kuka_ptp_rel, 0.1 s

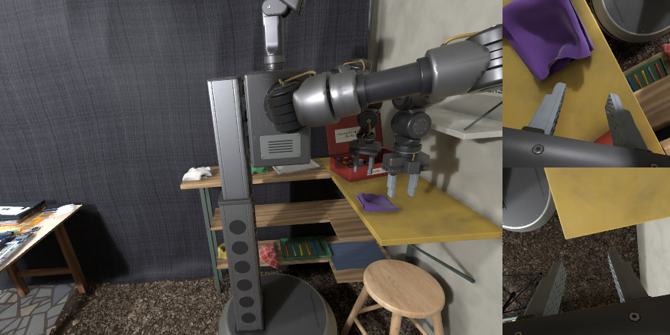R joints 104 27 -112 131 -70 0 99, 401 -187 162, 0 0 -100, 100 3 0, 50. L joints 98 16 -113 122 -64 -4 61, 401 108 117, -2 -6 -100, -74 68 -2, 47. Torso joints 746. Base. Camera -5 -902 548, -5 93 -36, 100 2 -8

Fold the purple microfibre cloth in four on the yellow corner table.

R: PTP_REL {A1 0.01, A2 0.02, A3 0.00, A4 0.06, A5 0.00, A6 -0.02, A7 0.04}
L: PTP_REL {A1 -0.09, A2 -1.70, A3 -0.02, A4 -1.03, A5 -0.20, A6 -0.02, A7 -2.74}
